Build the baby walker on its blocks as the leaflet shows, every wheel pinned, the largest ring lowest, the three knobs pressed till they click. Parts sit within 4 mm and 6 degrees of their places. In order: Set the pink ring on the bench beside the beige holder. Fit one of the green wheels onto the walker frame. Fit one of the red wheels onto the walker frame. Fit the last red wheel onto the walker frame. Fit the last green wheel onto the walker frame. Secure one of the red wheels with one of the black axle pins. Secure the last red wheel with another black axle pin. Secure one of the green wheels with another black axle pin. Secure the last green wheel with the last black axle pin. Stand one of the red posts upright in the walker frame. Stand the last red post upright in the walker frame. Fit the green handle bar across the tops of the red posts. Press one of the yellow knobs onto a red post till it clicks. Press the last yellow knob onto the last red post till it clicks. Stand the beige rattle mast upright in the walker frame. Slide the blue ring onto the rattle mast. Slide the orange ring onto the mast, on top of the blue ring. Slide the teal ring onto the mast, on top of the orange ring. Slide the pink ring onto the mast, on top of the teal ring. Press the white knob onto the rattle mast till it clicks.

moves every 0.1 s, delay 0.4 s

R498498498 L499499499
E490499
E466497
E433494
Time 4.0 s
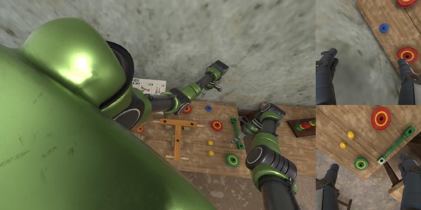C562 R633707308500600500576500565126t500425646i512574647m488574647e594621257 L596696389536588531434548443126t500575645i512426647m488426647e522633325 E549562

E400491
E378490
E370489
E379490
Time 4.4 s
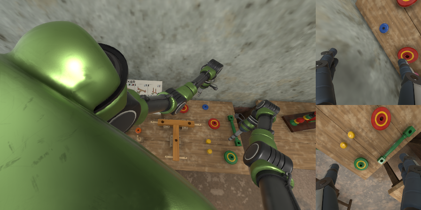C561 R623707323500600500567500574126t500425646i512574647m488574647e591622267 L578696399532588535441548435126t500575645i512426647m488426647e511633327 E542561

E404492
E439495
hold
hold
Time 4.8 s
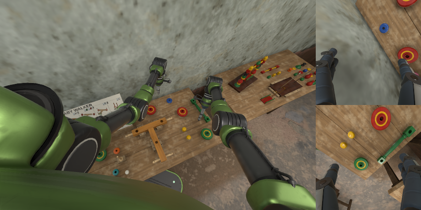C559 R562708372500600500521500598126t500425646i512574647m488574647e562622307 L484697414510588547482548414126t500575645i512426647m488426647e464634318 E512558

hold
hold
hold
hold
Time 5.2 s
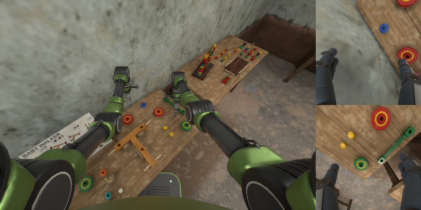C558 R532708381500600500500500600126t500425646i512574647m488574647e545623318 L447697407500588548500548412126t500575645i512426647m488426647e447634308 E500557

R502499501502503499500t500503500i500497500m500497500 L502497500501503501500t500497500i500504500m500504500
R504499506505506499500t500511500i500489500m500489500 L504495501501506502500t500488500i500512500m500512500
R506498511507510498500t500508503i500494502m500494502 L507492504502511503500t500488500i500512500m500512500
R507498515509512498500t500501499i500499499m500499499 L509490506503514503500t500489500i500511500m500511500
R508496518510515497500t500502499i500497499m500497499 L510489507503516503500t500489500i500511500m500511500
R509495519511517498500t500501498i500498499m500498499 L510488507503518504500t500497500i500502500m500502500
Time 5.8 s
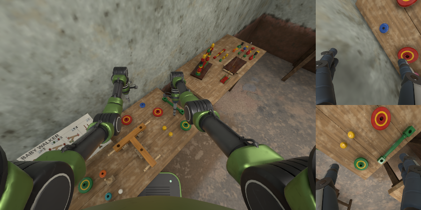C558 R532708382501600501502499600126t500427646i512571647m488571647e545623318 L447696407500588548498548412126t500573646i512429647m488429647e447634308 E500557

R510493519510519499500t500503499i500497499m500497499 L510488507503517504500t500486501i500511501m500511501
R511491519510519500500t500512502i500491502m500491502 L510489506503516504500t500496500i500503500m500503500
R512487520509520501500t500501500i500499500m500499500 L508492505503512503500t500489500i500509500m500509500
R513485519508519503500 L505494503502509502500t500502499i500499499m500499499
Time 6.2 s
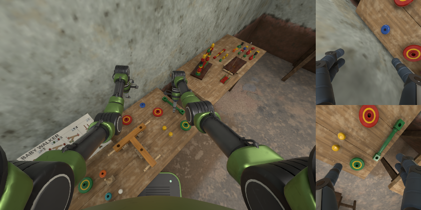C558 R534707388505599511517488598114t500434646i512564647m488564647e547625316 L450693409506586550482550416097t500558646i512444647m488444647e448633309 E500557

R513482517505518505500 L503496501t500503499
R513480514503515507500 L501497500
R511480510502511508500
R509483507501507507500
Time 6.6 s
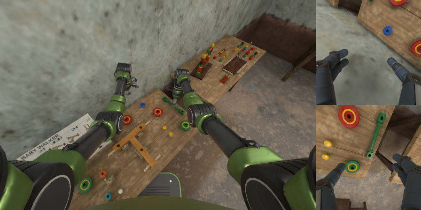C558 R538704396509597521540477589104t500439646i512560647m488560647e550626316 L453690412511585552464552422081t500549646i512451647m488451647e449632310 E500557

R505489503500504505500
L500499498
hold
hold
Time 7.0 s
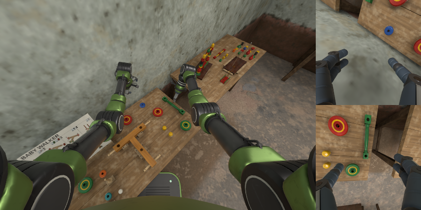C558 R542698402505597524557478579109t500436645i512562647m488562647e554625316 L453690412512585552462552424088t500553645i512448647m488448647e450632310 E500557

hold
hold
R500499497 L500499498
R500499496 L500498497
R500498496
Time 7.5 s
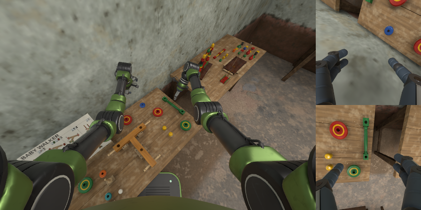C558 R543696403502597523559480578109t500436645i512562647m488562647e555624317 L453690412512585552462552424088t500553645i512448647m488448647e450632310 E500557

hold
hold
hold
hold
R500501498 L500501499
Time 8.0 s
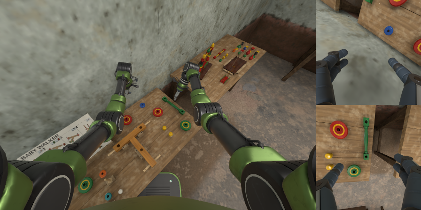C558 R543696402502597523559480578109t500436645i512562647m488562647e555625316 L453689412512585552462552424088t500553645i512448647m488448647e449633309 E500557

R500505498e500503503 L500505498e500504503
R500511498e500509503 L500511498e500510503
R500517498e500516503 L500517498e500517503
R500522499e500519504 L500522499e500520503
R500527499e500521504 L500527499e500522503
R500531498e500520505 L500531499e500523503
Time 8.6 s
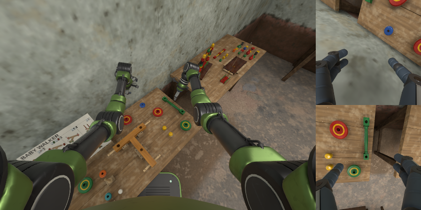C558 R543696402502597523559480578109t500436645i512562647m488562647e555625317 L453690412512585552462552424088t500553645i512448647m488448647e449633309 E500557

R500529498e500520504 L500529499e500522503
R500525498e500520504 L500526498e500522503
R500523498e500521503 L500524498e500522503
R500524498e500521503 L500524498e500522503
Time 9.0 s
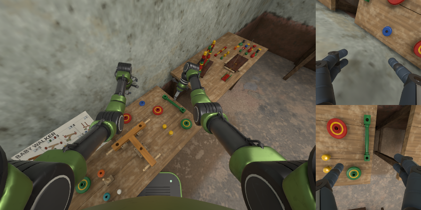C558 R543697402502597523559480578109t500436645i512562647m488562647e555625317 L453690412512585552462552424088t500553645i512448647m488448647e449633309 E500557

R500524498e500521503 L500523499e500522503
R500524498e500521503 L500523499e500522503
R500522499e500521503 L500523499e500522503
R500524498e500521503 L500524499e500523503
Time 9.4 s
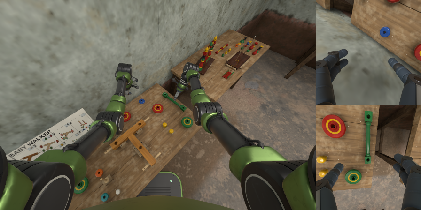C558 R543698402502597523559480578109t500436645i512562647m488562647e555625317 L453691412512585552462552424088t500553645i512448647m488448647e449633310 E500557

R500525498e500521503 L500525499e500523503
R500524498e500522503 L500524498e500523503
R500524498e500522503 L500524498e500523503
R500523498e500521503 L500524498e500523503
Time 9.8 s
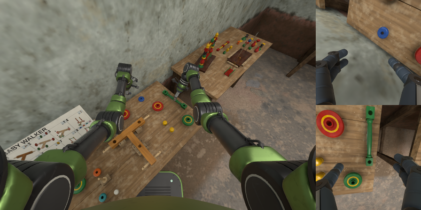C558 R543698402502597523559480578109t500436645i512562647m488562647e555625317 L453691412512585552462552424088t500553645i512448647m488448647e449633310 E500557

R500524498e500521503 L500524499e500522503
R500523499e500521503 L500524499e500522503
R500524499e500521503 L500524499e500523503
R500524499e500522503 L500524499e500523503
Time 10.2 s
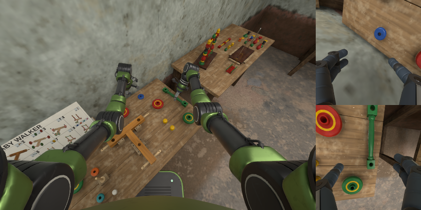C558 R543698402502597523559480578109t500436645i512562647m488562647e555625317 L453691412512585552462552424088t500553645i512448647m488448647e449633310 E500557

R500525498e500522503 L500525499e500523503
R500524498e500522503 L500524499e500523502
R500523498e500522502 L500523498e500523502
R500520498e500523502 L500520498e500523502
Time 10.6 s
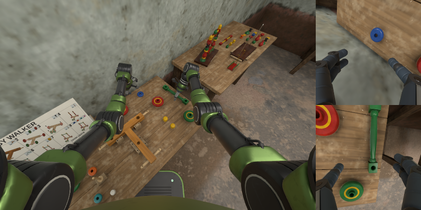C558 R543698402502597523559480578109t500436645i512562647m488562647e555625317 L453691412512585552462552424088t500553645i512448647m488448647e450632310 E500557

R500516498e500521502 L500516499e500521502
R500510499e500513502 L500510499e500513503
hold
hold
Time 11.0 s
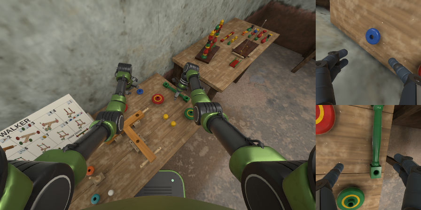C558 R543697402502597523559480578109t500436645i512562647m488562647e555625317 L453691412512585552462552424088t500553645i512448647m488448647e449633310 E500557

hold
hold
R502499494501503501500 L497501496501504501500t500495500i500505500m500505500
R504499490501507502500 L494501493501508502500t500488500i500512500m500512500
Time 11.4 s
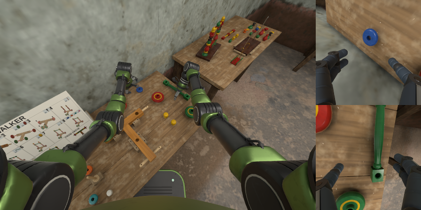C558 R543696402502597523559480578109t500436645i512562647m488562647e555625317 L453689412512585552462552424088t500553645i512448647m488448647e449633310 E500557

R508499483502511503500 L490501489502513503500t500488500i500512500m500512500
R511497478503515504500 L487500486503516503500t500488500i500512500m500512500
R513496473503518505500 L484501484503519504500t500497500i500502500m500502500
R514494471504519506500 L483500483503521504500t500491499i500507499m500507499
R514493470503520506500 L482500483503522505500t500497500i500503500m500503500
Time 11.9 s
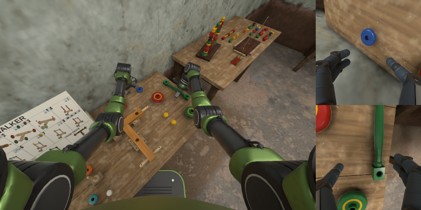C558 R544696399502597524565480574109t500436645i512562647m488562647e556630312 L452689410515584552455552428069t500543645i512457647m488457647e449635307 E500557

R515493469503520506500 L482501482503522505500t500495500i500505500m500505500
R515492468503520507500 L483501482503522505500t500496500i500503500m500503500
R517493467503520507500 L483501482504521505500t500484496i500512498m500512498
R517494465502520507500 L484502481504521505500t500497500i500503500m500503500
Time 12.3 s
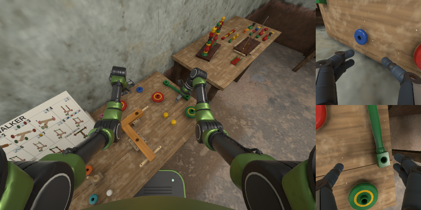C558 R549694390501596528581482556109t500436645i512562647m488562647e559642298 L446690405524583550436552443054t500535645i512464646m488464646e446640301 E500557

R518495464502520507500 L484504480503521505500t500504501i500499501m500499501
R517496464502520507500 L484505480503522506500i500496501m500496501
R517499466502519507500 L484505480503522506500
R515502471502516506500 L484505480503522506500
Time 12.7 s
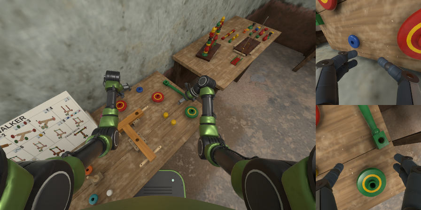C558 R555691379501595531594488533109t500436645i512562647m488562647e561651283 L440690399532583546420549465036t500525643i512472645m488472645e443645293 E500557

R512506477501512505500 L483505481503521506500
R508509485501509503500 L483504481502521507500
R505511491501507502500 L482504480502521507500
R503508496 L481502480501521508500
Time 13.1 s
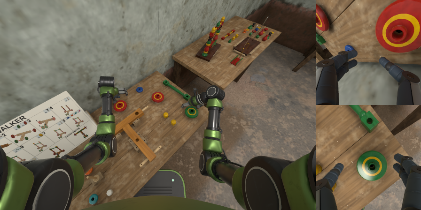C558 R561691367500594533599496510109t500436645i512562647m488562647e562656268 L435692392537584539411544490047t500533645i512468646m488468646e441649287 E500557

R501504498500502501500 L479503479501521508500
L479502480500521509500
L478502479500521509500
L477501479499520510500
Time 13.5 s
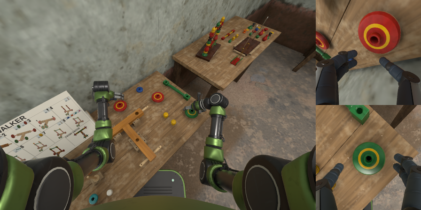C558 R564694363500594534600500501109t500436645i512562647m488562647e561657262 L428694385539587531408536515048t500533645i512468646m488468646e439651281 E500557

L476501477498519511500
L475502476497518512500
L474502475495518513500
L473502475494516515500
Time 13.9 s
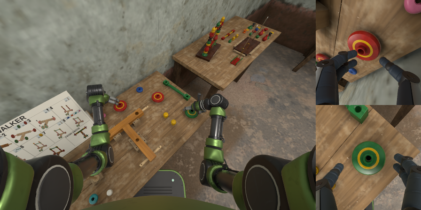C558 R564694363500594534600500500109t500436645i512562647m488562647e561657262 L420695378536591521412526539048t500533645i512468646m488468646e438653277 E500557

L473504475494513516500
L475505477494510516500
L479506479494507515500
L485507484495504513500
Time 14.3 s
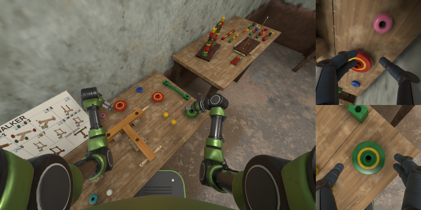C558 R564694363500594534600500500109t500436645i512562647m488562647e561657262 L411696369524597509419515557048t500533645i512468646m488468646e438654273 E500557

L490508490497502510500
hold
hold
L500500499500500501500
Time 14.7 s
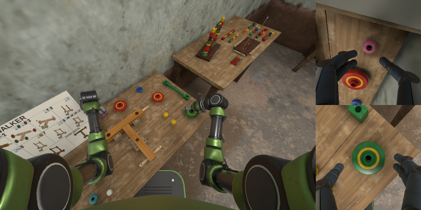C558 R564694363500594534600500500109t500436645i512562647m488562647e561657262 L402698361507600500423505564048t500533645i512468646m488468646e439655269 E500557

hold
hold
hold
hold
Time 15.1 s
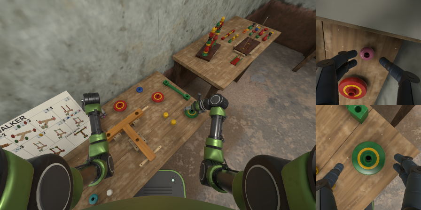C558 R564694363500594534600500500109t500436645i512562647m488562647e561657262 L401700360502600499424502564048t500533645i512468646m488468646e439656268 E500557

R501500500
L500500500
hold
R500499500
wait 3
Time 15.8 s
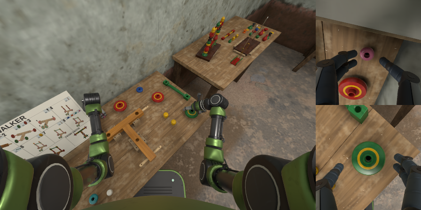C558 R564695364500594534600500500109t500436645i512562647m488562647e561657262 L401700360501600499424502564048t500533645i512468646m488468646e439656268 E500557

L502508498
L503516498499499499500
L503521498
L502518499
L501512499
hold
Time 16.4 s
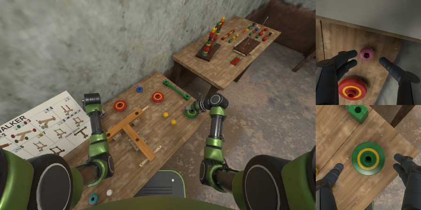C558 R564694364500594534600500500109t500436645i512562647m488562647e561657262 L401703360502600498423502564048t500533645i512468646m488468646e440656268 E500557

hold
hold
L500500499501501500500t500496500i500504500m500504500
L500501500t500495500i500505500m500505500
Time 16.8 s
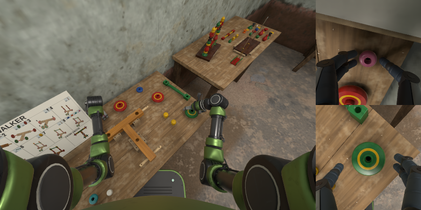C558 R564695364500594534600500500109t500436645i512562647m488562647e561657262 L402708360502600498423503564048t500533645i512468646m488468646e440656268 E500557

Lt500495500
Lt500495500i500505500m500505500
Lt500495500i500505500m500505500
Lt500495500i500505500m500505500
Lt500500501i500505500m500505500
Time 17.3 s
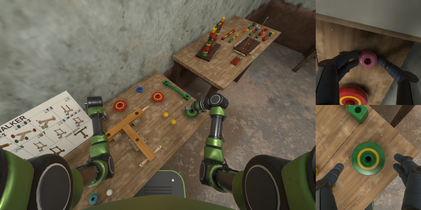C558 R564695364500594534600500500109t500436645i512562647m488562647e561657262 L402708360502600499424503564040t500529645i512472646m488472646e440656267 E500557

L500499499500500500500t500497499i500502499m500502499
L501494499t500492497i500505498m500505498
L502487500498502499500t500486495i500508497m500508497
L507479504496504498500i500509498m500509498
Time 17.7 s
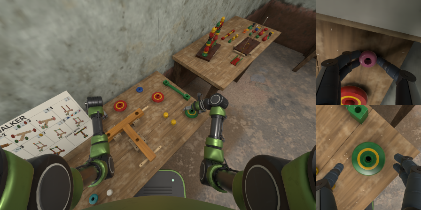C558 R564695364500594534600500500109t500436645i512562647m488562647e561657262 L402708360502600499424502564033t500526646i512476647m488476647e440656267 E500557

L514475508494506497500m500510498
L526472513492507497500i500510498
L537469516491509497500t500489497i500510497
L545469515492509497500m500510497
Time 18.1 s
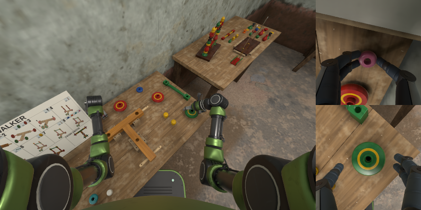C558 R564694364500594534600500500109t500436645i512562647m488562647e561657262 L403704361503600497425504566031t500524645i512476646m488476646e440656269 E500557

L550470510493509497500
L552472502495508498500
L552475495497507499500
L553478486499505500500
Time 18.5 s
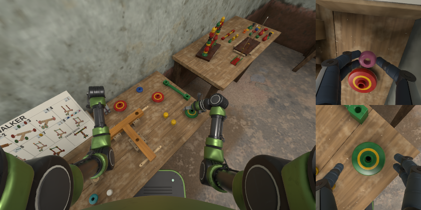C558 R564695364500594534600500500109t500436645i512562647m488562647e561657262 L414694366506599486432514572031t500524644i512476646m488476647e440653277 E500557

L553482478500505500500
L553485471501504500500
L552490467502504500500
L552495464503503500500
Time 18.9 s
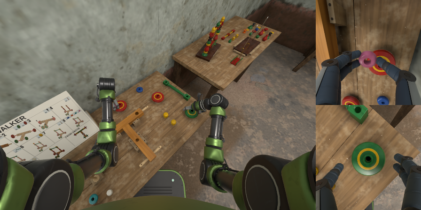C558 R564695364500594534600500500109t500436645i512562647m488562647e561657262 L433685365505598482439518577031t500524645i512477646m488476646e445652279 E500557

L551500463504502500500
L551505463504502500500
L550510464504501501500
L550516465504501501500
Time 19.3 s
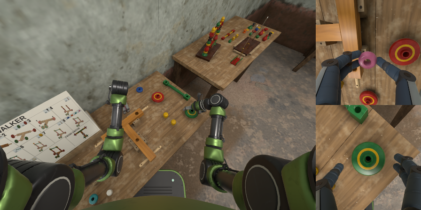C558 R564695364500594534600500500109t500436645i512562647m488562647e561657262 L452681354503599484443515581030t500524645i512477646m488477646e450656269 E500557

L549522467505501500500
L546528471505501500500
L542533474505501500500
L534535479504500500500
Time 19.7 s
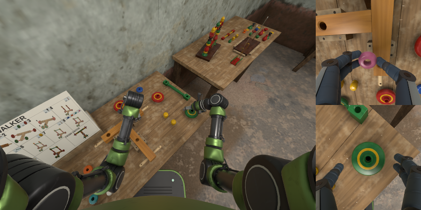C558 R564695364500594534600500500109t500436645i512562647m488562647e561657262 L470684342502599489444510582030t500524645i512477646m488477646e451658257 E500557

L525535484503500500500
L516531490502500499500
L509526494
L503516497501500499500
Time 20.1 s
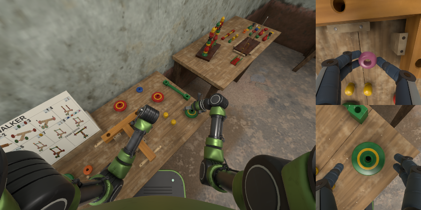C558 R564695364500594534600500500109t500436645i512562647m488562647e561657262 L485696333501600496445504583030t500524645i512477646m488477646e449659250 E500557

hold
hold
hold
L500499499
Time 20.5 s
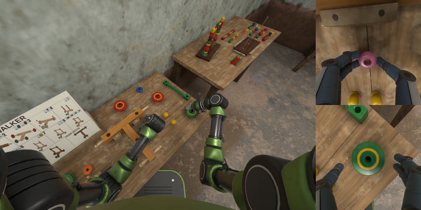C558 R564695364500594534600500500109t500436645i512562647m488562647e561657262 L490705330501600497445503583030t500524645i512477646m488477646e448659248 E500557

hold
R499504500 L500502500
R499511501 L499506501500500499500
R498518503 L498508501
R499521504 L498508500499500499500
R499521503 L499505499
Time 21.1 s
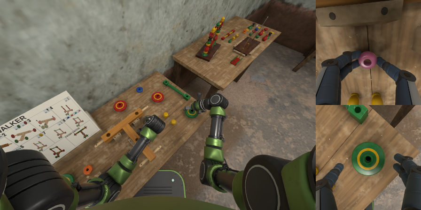C558 R563695364500594534600500500109t500436645i512562647m488562647e561657262 L490706330501600498445502583030t500524645i512477646m488477646e448659247 E500557

R499519502
R499514501 L500502499
hold
hold
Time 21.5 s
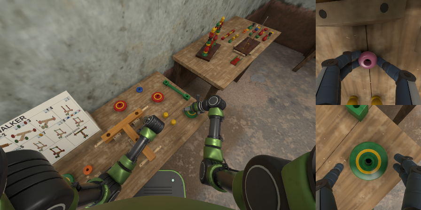C558 R563702366500594534600500500109t500436645i512562647m488562647e561657263 L490708331502600497445504583030t500524644i512477646m488477646e448659247 E500557

hold
R500500500t500504500i500496500m500496500 L500501499t500493498i500507498m500508498
R499501501t500505500 Lt500497499i500502499m500503499
Rt500505500i500496500m500496500 Lt500501500i500499500m500499500
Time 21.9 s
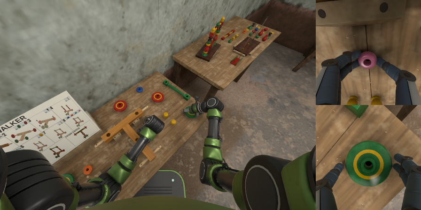C558 R563706366500594534600500500109t500436645i512562647m488562647e561657263 L490708331502600497445503583030t500524644i512477646m488477646e448659248 E500557

Rt500505500i500495500m500495500 L500500499t500502500i500498500m500498500
Rt500505500 L500494499500499499500t500504500i500497500m500497500
Rt500505500i500495500m500495500 L499488499501496497500t500505501i500497500m500497500
Rt500501500i500499500m500499500 L498484500502491494500
R500499499t500511501i500492501m500492501 L497483500502487491500i500497500m500497500
Rt500523500i500484501m500483501 L495482501502483489500t500502500
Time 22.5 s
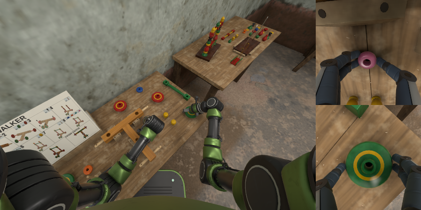C558 R563706366500594534600500500097t500442645i512557647m488557647e561657263 L490708331502600497445504583034t500525644i512474646m488474646e448659248 E500557

R500498499t500531498i500477500m500476500 L494482501502482488500t500502500
R500493499i500477500 L493482502502481487500
R499486499498501501500t500531497i500475499m500474499 L492483503502480487500
R496481497494503503500 L491484504502480488500t500501501
